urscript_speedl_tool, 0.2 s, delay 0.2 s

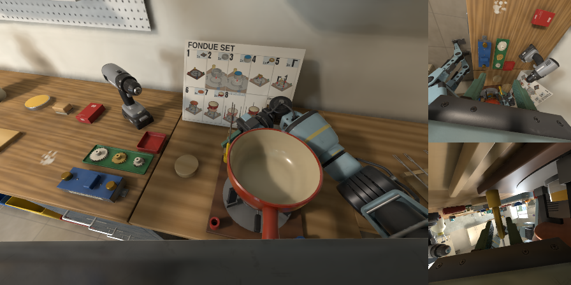R 46 414 316, -80 28 -52, 55 0 -84, 28. L -506 163 252, 42 88 20, 23 -32 92, 58. Base. Camera 496, 0 77 63, 100 0 0

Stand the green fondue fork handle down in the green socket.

speedl(in_tool([-0.001, 0.002, -0.117, -0.01, 0.03, 0.02]), a=5) # right
rq_move(190) # right
speedl(in_tool([0.000, 0.000, 0.000, 0.00, 0.00, 0.00]), a=5) # left
rq_move(120) # left
set_base([0.000, 0.000, 0.00])
